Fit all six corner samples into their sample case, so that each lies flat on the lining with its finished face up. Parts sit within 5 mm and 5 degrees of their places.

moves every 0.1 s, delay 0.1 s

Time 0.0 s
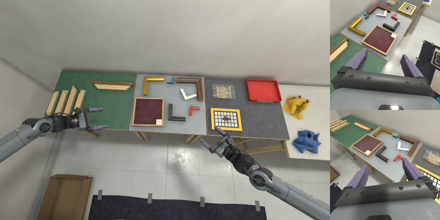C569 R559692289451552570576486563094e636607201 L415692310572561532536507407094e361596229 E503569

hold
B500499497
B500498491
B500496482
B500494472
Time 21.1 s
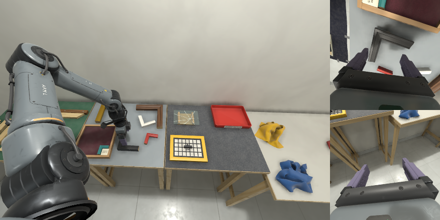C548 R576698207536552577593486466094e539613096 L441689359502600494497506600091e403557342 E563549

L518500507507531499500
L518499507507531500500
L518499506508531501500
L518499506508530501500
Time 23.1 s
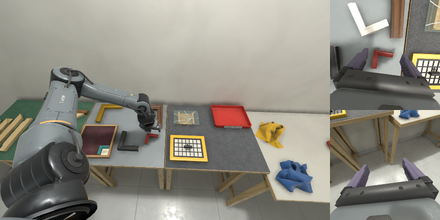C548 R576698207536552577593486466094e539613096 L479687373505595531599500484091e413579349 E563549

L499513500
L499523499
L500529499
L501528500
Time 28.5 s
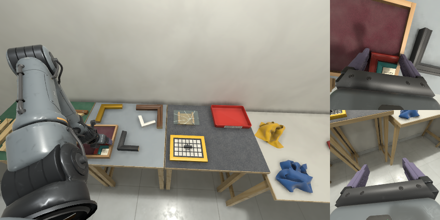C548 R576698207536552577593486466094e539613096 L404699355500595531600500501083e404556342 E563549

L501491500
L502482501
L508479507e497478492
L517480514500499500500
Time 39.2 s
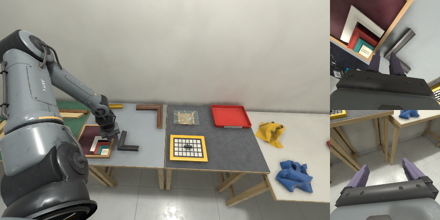C548 R576698207536552577593486466094e539613096 L424688354491600501587507549029e405548341 E563549

L510499496505468506500
L510500496505468506500
L511499496506469506500
L512499496507470506500
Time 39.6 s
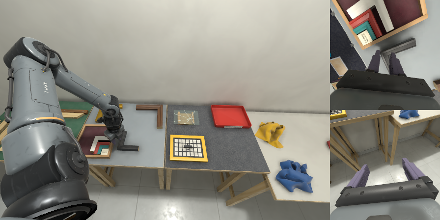C548 R576698207536552577593486466094e539613096 L428688352481598501553509584029e405554343 E563549

L514499494507472506500
L516499494506475505500
L516499495505483503500
L513499496503491502500
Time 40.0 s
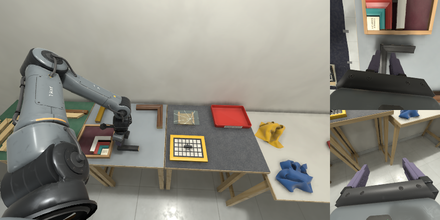C548 R576698207536552577593486466094e539613096 L434687350472596501513503599029e407563345 E563549

L508500497501496501500
hold
L500500500
hold
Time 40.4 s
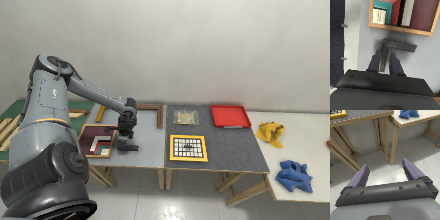C548 R576698207536552577593486466094e539613096 L438687349470596501504500600029e408567346 E563549

L500501500500500500518
L500508500
L500515500
L500518500
L500520500
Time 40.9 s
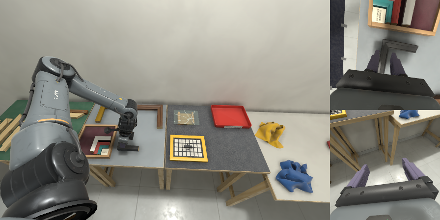C548 R576698207536552577593486466094e539613096 L438690349470596501504500600040e409570347 E563549

L500521500
L500520500
L500516500
L501511500500500499500
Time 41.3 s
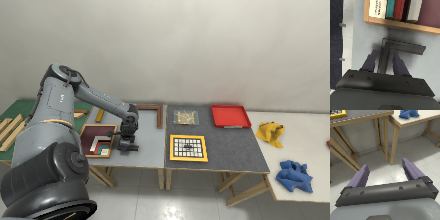C548 R576698207536552577593486466094e539613096 L438699349470595501504500600047e410577348 E563549

L501506500
hold
hold
hold
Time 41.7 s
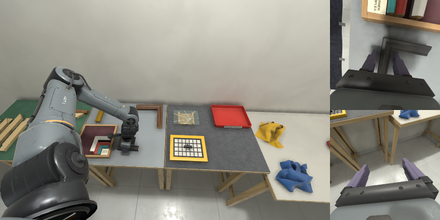C548 R576698207536552577593486466094e539613096 L438702349471596501504500600047e411579348 E563549

L499500500500500500460
L499500500500500500460
L500500500500500500460
hold
hold
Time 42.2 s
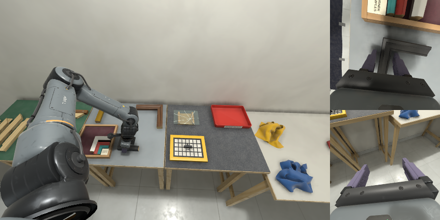C548 R576698207536552577593486466094e539613096 L438702349471596501504500600040e411579348 E563549

L500500500500500500467
hold
hold
L500495500
L500485500
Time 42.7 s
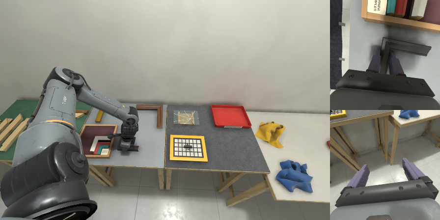C548 R576698207536552577593486466094e539613096 L438702349471596501504500600028e411579348 E563549

L499476501500501500500
L497469502500502500500
L492471502500504500500
L485480503500507500500
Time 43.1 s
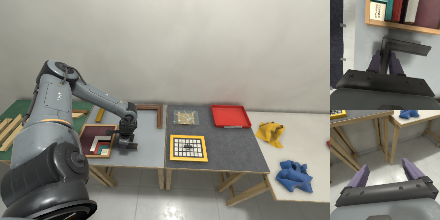C548 R576698207536552577593486466094e539613096 L438693349471596502506500600028e409571347 E563549

L478489504500512500500
L473496506500519500500e493478493
L470499507500523501500
L471500508500526500500
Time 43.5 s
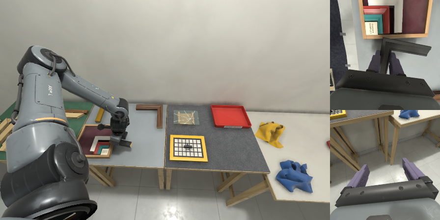C548 R576698207536552577593486466094e539613096 L428687351472596507525500597028e406559344 E563549

L470500508500528500500
L470499507500528500500
L471499507500528500500
L471499507500528500500
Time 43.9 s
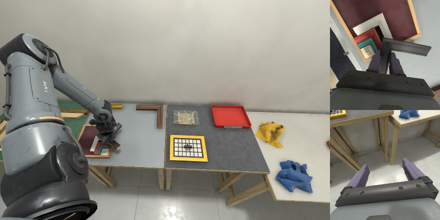C548 R576698207536552577593486466094e539613096 L415687354477596518562500578028e405549341 E563549

L471500507500528500500
L472500507500528499500
L472499507501528499500
L471499507501528500500
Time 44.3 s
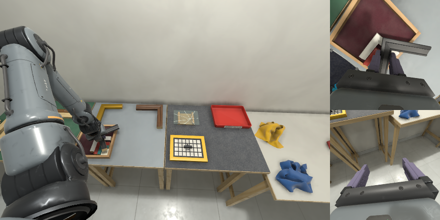C548 R576698207536552577593486466094e539613096 L402687357487596526589501545028e406544340 E563549

L470502507500526500500
L467504507500522500500
L469505506501515500500
L477506504500508500500
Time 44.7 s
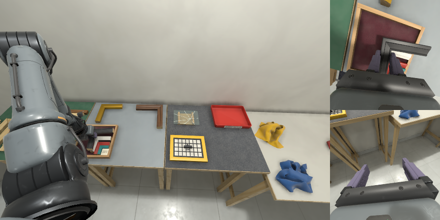C548 R576698207536552577593486466094e539613096 L388688360497596529600501508028e406547341 E563549

L486505502500503500500
L494502501
hold
hold
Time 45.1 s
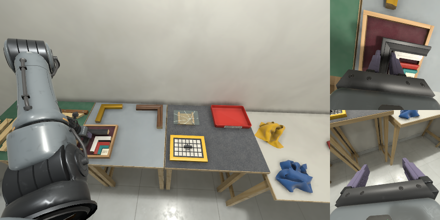C548 R576698207536552577593486466094e539613096 L381690361500596529600500500028e405552342 E563549

L501500501
L501503501
L502509501
L502514501
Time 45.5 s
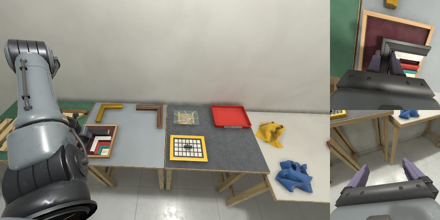C548 R576698207536552577593486466094e539613096 L381691361500596530600500500028e405552342 E563549

L501518500
L499516500
L499511500
L500505500
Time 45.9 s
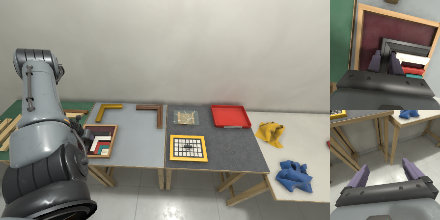C548 R576698207536552577593486466094e539613096 L381698362500596530600500500028e404559343 E563549

hold
L500501500500500500500
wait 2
L500501500500501500510
L500501500500500500506
hold
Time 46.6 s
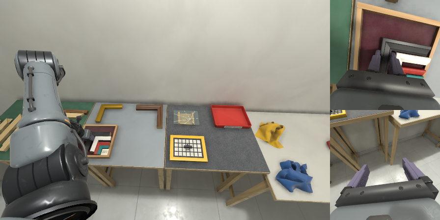C548 R576698207536552577593486466094e539613096 L382699362500596529600500500028e404560344 E563549

hold
L500494500
L500484501
L499479507
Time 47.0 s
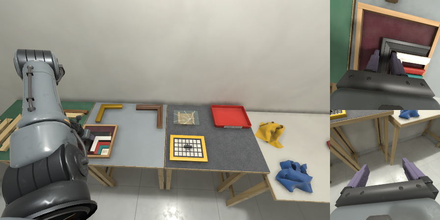C548 R576698207536552577593486466094e539613096 L382697362500596529600500500034e404559343 E563549

L499479516
L499484529
L499492544502500500500
L499496555503500500500
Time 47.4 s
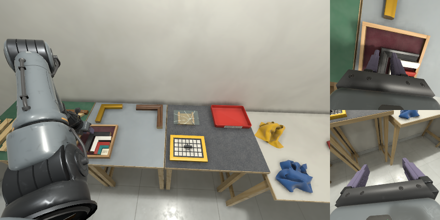C548 R576698207536552577593486466094e539613096 L381689372500595530600500500034e405552342 E563549

L499497561503500500500
L498497564504499500500
L498497564505499500500
L498497561504499500500
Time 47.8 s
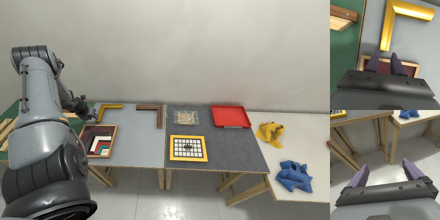C548 R576698207536552577593486466094e539613096 L380688399500594535600500501034e405557343 E563549

L498497559503499501500
L499498550503500501500
L500499535
L500500519501500500500
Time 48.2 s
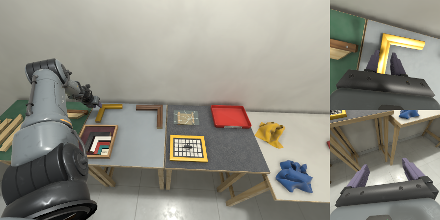C548 R576698207536552577593486466094e539613096 L379687423499592539600500502034e405569345 E563549

L499500507
hold
hold
hold
L500507500500500500518
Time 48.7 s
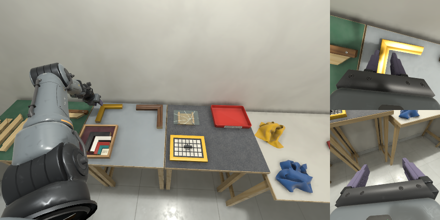C548 R576698207536552577593486466094e539613096 L379687426499592539600500502034e406573345 E563549

L501515500
L501520499
L500520499
L500520499
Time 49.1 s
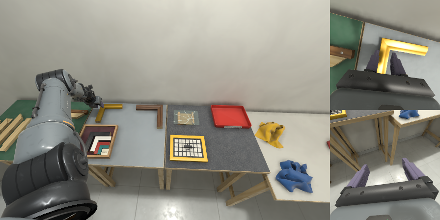C548 R576698207536552577593486466094e539613096 L379693426499592539600500502039e406578345 E563549

L500520500
L500517500
L500512500
hold
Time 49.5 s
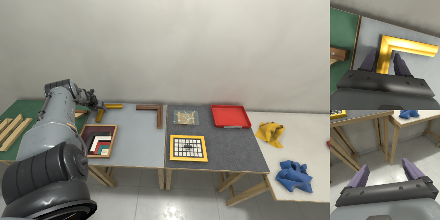C548 R576698207536552577593486466094e539613096 L379701426499592539600500502052e407588344 E563549

L500501500
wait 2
L500500500500500500460
L500500500500500500460
L500500500500500500460
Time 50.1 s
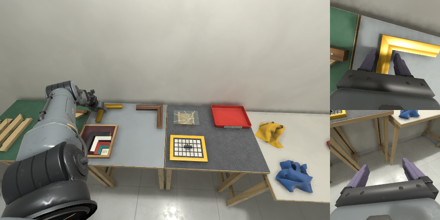C548 R576698207536552577593486466094e539613096 L379702426499592539600500502052e407590344 E563549

hold
L500500500500500500460
hold
L500498500
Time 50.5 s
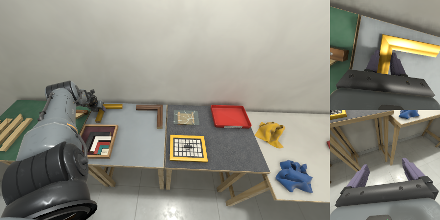C548 R576698207536552577593486466094e539613096 L379702426499592539600500502033e407590344 E563549

L500491500
L500481501
L500472500
L499468496
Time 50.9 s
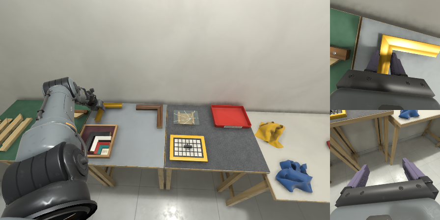C548 R576698207536552577593486466094e539613096 L379698426499592539600500502033e407585345 E563549

L498474487
L496483477
L494493464e494472496
L492498455500501500500
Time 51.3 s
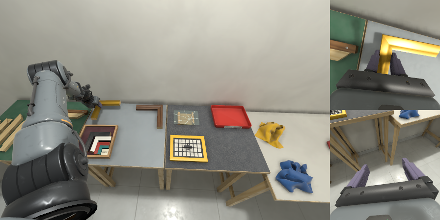C548 R576698207536552577593486466094e539613096 L379687420499592539600500502033e406568345 E563549

L491500448
L489500445
L490500445
L490501445
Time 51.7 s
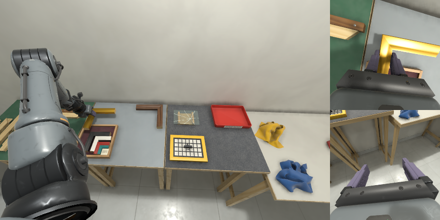C548 R576698207536552577593486466094e539613096 L375686398499592540600501501033e404558343 E563549

L491503448
L492506454
L494507466
L496506479500501500500
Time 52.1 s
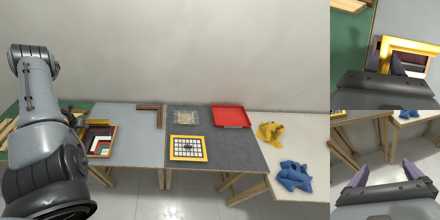C548 R576698207536552577593486466094e539613096 L371687375499592540600500501033e404556342 E563549

L498503490
hold
hold
hold
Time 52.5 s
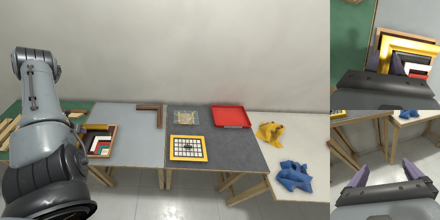C548 R576698207536552577593486466094e539613096 L370689369499592540600501500033e403558343 E563549

hold
L500506501499500499500
L501513501
L501517500
L501517500
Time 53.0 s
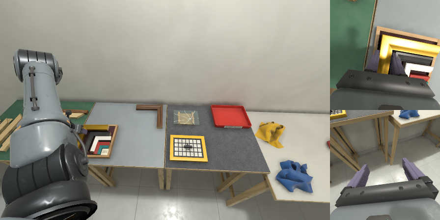C548 R576698207536552577593486466094e539613096 L370692369500592539600500500033e403561343 E563549

L500512500
L500507500
hold
L500501500
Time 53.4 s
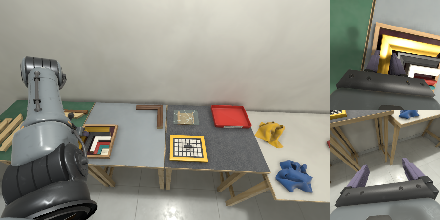C548 R576698207536552577593486466094e539613096 L370698369500592539600500500033e403566344 E563549

hold
hold
L500501500500500500510
L500501500500500500506
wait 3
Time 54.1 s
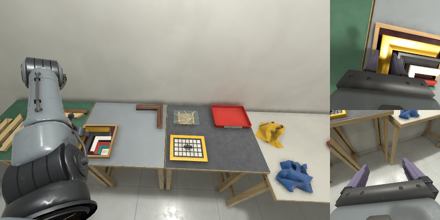C548 R576698207536552577593486466094e539613096 L370698369500592539600500500039e403566344 E563549

hold
L500495500
L501486500
L508480504
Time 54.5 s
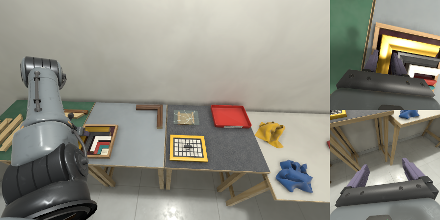C548 R576698207536552577593486466094e539613096 L370696369500592539600500500039e403566344 E563549

L519478510
L534483516
L547492520
L554497523
